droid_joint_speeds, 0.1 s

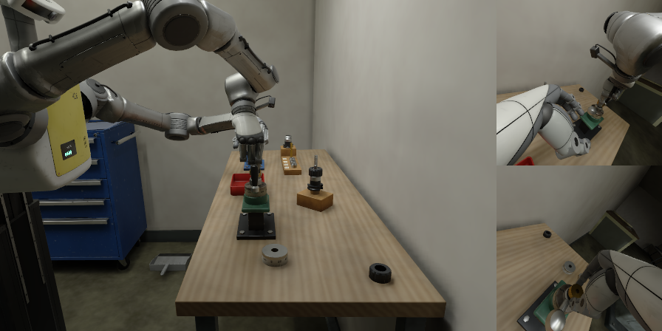R joints 114 30 -112 79 -75 95 -32, 603 -78 166, 0 0 -100, 5 -100 0, 12, tips 15 31 134, 16 71 135, 7 49 68, -11 47 60. L joints 45 51 -34 87 -64 62 -172, 591 108 191, -46 -68 -57, -82 57 0, 45, tips 14 -20 134, 25 -81 135, 6 -81 135, -11 -43 71. Torso joints 711. Camera 523 -889 413, 7 96 -28, 100 -9 -3

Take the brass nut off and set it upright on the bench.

[0.13, 0.39, 0.11, 0.87, -0.93, -0.75, -1.08, 1.00, 0.000, 0.000, 0.000, 0.000, 0.000, 0.000, 0.000, 0.000, 0.000, 0.000, 0.000, 0.000, 0.00, 0.00, 0.00, 0.00, 0.00, 0.00, 0.00, 0.57, 0.000, 0.000, 0.000, 0.000, 0.000, 0.000, 0.000, 0.000, 0.000, 0.000, 0.000, 0.000, 0.000]
